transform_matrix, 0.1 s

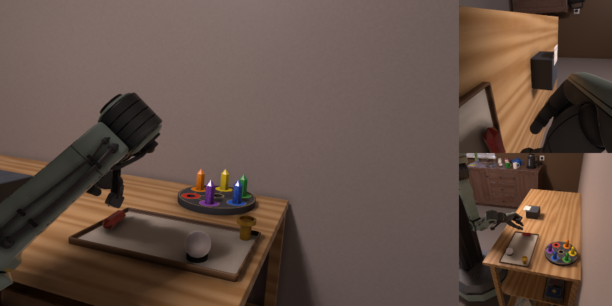R 511 94 893, 69 35 -64, -43 90 2, 12, tips 19 34 149, 21 78 150, 8 52 90, -13 48 80. Base. Camera 104 -469 1098, 82 54 -16, 56 -83 7
matrix: -0.582 -0.434 0.687 0.511 -0.264 0.901 0.346 0.094 -0.769 0.020 -0.639 0.893; gripper: 0.012; thumb: 0.019 0.034 0.149; index: 0.021 0.078 0.150; middle: 0.008 0.052 0.090; ring: -0.013 0.048 0.080
base: 0.000 0.000 0.000

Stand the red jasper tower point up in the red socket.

matrix: -0.587 -0.434 0.683 0.509 -0.263 0.901 0.345 0.094 -0.765 0.023 -0.643 0.890; thumb: 0.020 0.034 0.149; index: 0.020 0.078 0.150
